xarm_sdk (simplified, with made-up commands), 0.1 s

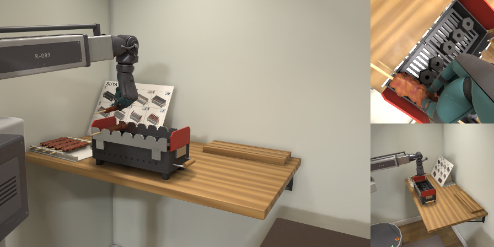R 575 -241 219, 26 60 -76, -30 -69 -66, 0, tips 15 35 119, 16 58 121, 7 33 70, -8 29 64, -17 31 56. Base. Camera -700 -584 427, 98 7 -20, 8 -100 3
arm.set_servo_cartesian([575.2, -240.8, 219.1, -139.1, -0.2, -23.3])
arm.set_gripper_position(0)
arm.move_thumb(15.0, 35.0, 119.5)
arm.move_index(16.4, 57.8, 121.3)
arm.move_middle(6.9, 32.7, 69.9)
arm.move_ring(-7.8, 28.6, 64.4)
arm.move_little(-17.0, 31.1, 56.4)
base.move(0.0, 0.0, 0.0)

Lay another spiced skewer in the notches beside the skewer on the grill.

arm.set_servo_cartesian([562.7, -266.4, 193.4, -135.8, 0.0, -23.0])
arm.move_thumb(21.4, 70.6, 96.7)
arm.move_index(25.4, 18.7, 98.2)
arm.move_middle(6.8, 32.2, 70.4)
arm.move_ring(-8.0, 28.9, 63.3)
arm.move_little(-16.6, 31.2, 57.0)
